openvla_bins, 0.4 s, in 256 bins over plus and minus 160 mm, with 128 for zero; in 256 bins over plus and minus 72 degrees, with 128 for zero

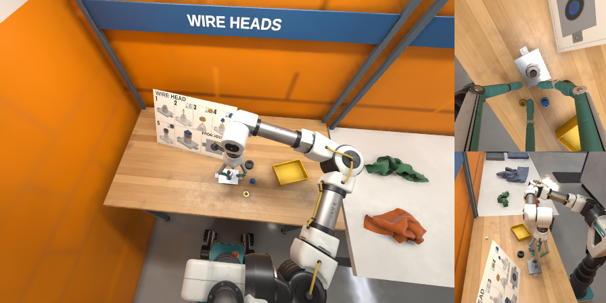R 26 96 841, 1 48 88, 88 -42 22, 36, tips 0 -24 200, 21 12 199, -21 12 199. Base. Head 5 62. Camera 905, 0 -47 -88

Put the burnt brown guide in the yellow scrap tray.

120 131 153 128 128 128 53 128 128 128 128 128 128 127 128 128 128 128 128 128 128
